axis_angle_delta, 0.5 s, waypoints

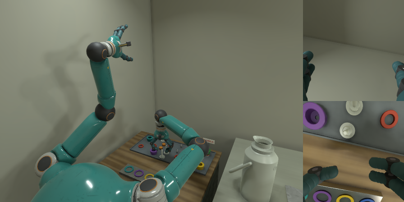R 579 -102 91, -1 0 -100, 12 -99 0, 45, tips 0 -31 129, 12 30 131, -12 31 130. L 461 10 731, 100 2 8, 8 -12 -99, 126, tips 0 75 145, 12 -74 147, -12 -74 147. Base. Camera -339 -443 756, 87 37 -33, 38 -92 -5

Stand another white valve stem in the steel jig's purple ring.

right position: 5.0 1.5 -1.6; rotation: 0.00 -0.04 1.00 10.3; gripper: 4.5; thumb: 0.0 0.1 0.0; index: 0.0 0.0 0.0; middle: 0.0 0.0 0.0
left position: 0.0 0.0 0.0
base: 0.0 0.0 0.0
